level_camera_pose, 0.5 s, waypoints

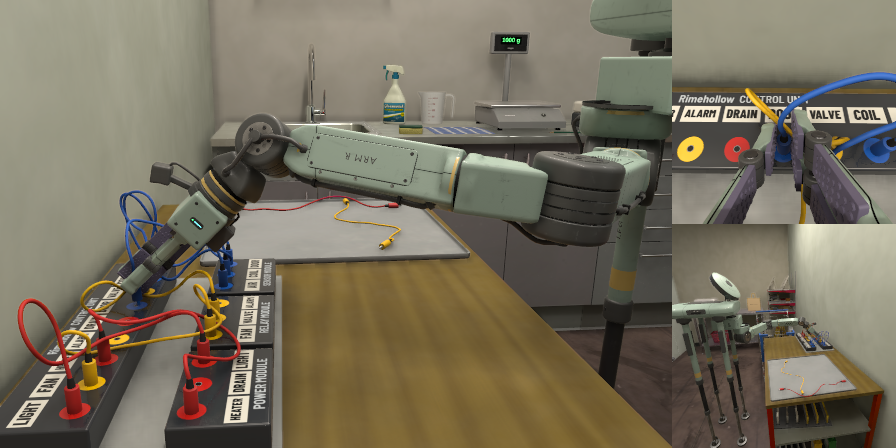R -259 274 726, -72 69 -7, -9 0 100, 13. Base. Camera 357, 0 27 96, 100 0 0
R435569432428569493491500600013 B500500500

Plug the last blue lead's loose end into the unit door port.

R436569431429570493491500600003
